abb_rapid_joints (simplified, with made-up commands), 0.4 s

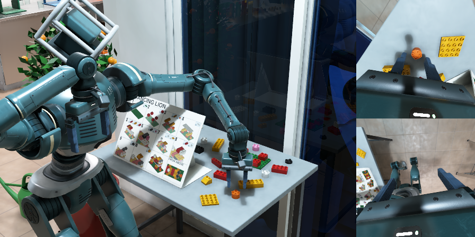R joints 130 54 -84 123 -48 107 -104, 279 -198 436, 0 0 -100, 1 -100 0, 110. L joints 79 60 -102 93 82 -69 -31, 459 343 58, 1 1 -100, -92 -40 -1, 47. Torso joints 379. Base. Camera 1107 -982 988, -52 75 -41, 83 55 -3
T_ROB_R: MoveAbsJ [130.3,54.5,-84.3,123.1,-47.9,107.1,-104.0], v10, fine, tool0;
T_ROB_R: g_MoveTo 110.0;
T_ROB_L: MoveAbsJ [79.0,59.8,-102.1,93.2,82.3,-68.8,-31.1], v10, fine, tool0;
T_ROB_L: g_MoveTo 47.3;
Set_torso [378.9];
Set_base [0.0,0.0,0.0];

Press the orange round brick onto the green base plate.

T_ROB_L: MoveAbsJ [76.1,58.9,-102.6,91.6,81.0,-65.8,-31.1], v80, fine, tool0;
Set_base [0.1,-0.1,0.0];
